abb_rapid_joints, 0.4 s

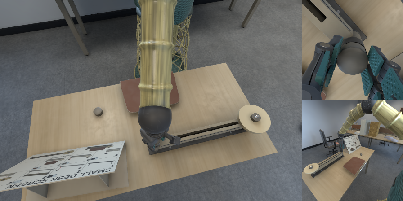R joints 127 -13 -8 77 19 -51 134, 897 -138 901, 1 0 -100, 64 -77 0, 41. Torso joints 584. Base. Camera 1043 -153 1507, -46 2 -89, 7 100 -1
MoveAbsJ [126.7,-13.0,-7.9,77.1,18.6,-50.5,134.1], vmax, fine, tool0;
g_MoveTo 40.7;
Set_torso [584.4];
Set_base [0.0,0.0,0.0];

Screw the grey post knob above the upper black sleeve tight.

MoveAbsJ [125.2,-19.0,-16.7,76.7,30.6,-53.9,170.7], vmax, fine, tool0;
g_MoveTo 51.9;
